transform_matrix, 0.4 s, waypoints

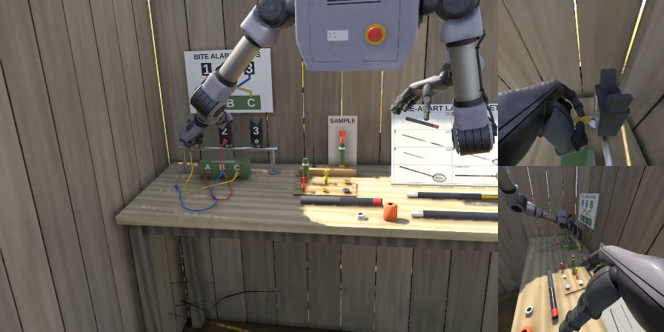R 297 -123 304, -41 32 -85, 52 85 7, 96, tips 15 -12 123, 26 105 124, 5 106 125, -16 106 122, -40 102 103. L 371 711 130, 47 12 -87, 41 -91 9, 0, tips 14 -35 108, 22 -55 110, 5 -45 64, -12 -43 56, -28 -40 52. Base. Camera -1261 -185 696, 87 35 -34, 35 -93 -6
right matrix: -0.752 0.515 -0.410 0.297 0.410 0.854 0.320 -0.123 0.515 0.073 -0.854 0.304; gripper: 0.096; thumb: 0.015 -0.012 0.123; index: 0.026 0.105 0.124; middle: 0.005 0.106 0.125; ring: -0.016 0.106 0.122; little: -0.040 0.102 0.103
left matrix: 0.782 0.411 0.470 0.371 0.403 -0.907 0.122 0.711 0.476 0.094 -0.874 0.130; gripper: 0.000; thumb: 0.014 -0.035 0.108; index: 0.022 -0.055 0.110; middle: 0.005 -0.045 0.064; ring: -0.012 -0.043 0.056; little: -0.028 -0.040 0.052
base: 0.000 0.000 0.000

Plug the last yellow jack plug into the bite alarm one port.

right matrix: -0.753 0.515 -0.410 0.298 0.410 0.854 0.321 -0.123 0.515 0.073 -0.854 0.304
left matrix: 0.740 0.499 0.452 0.390 0.477 -0.862 0.172 0.710 0.475 0.088 -0.875 0.133; thumb: 0.020 -0.056 0.096; index: 0.021 -0.035 0.096; middle: 0.005 -0.045 0.063; little: -0.028 -0.040 0.051
base: 0.000 0.000 0.001
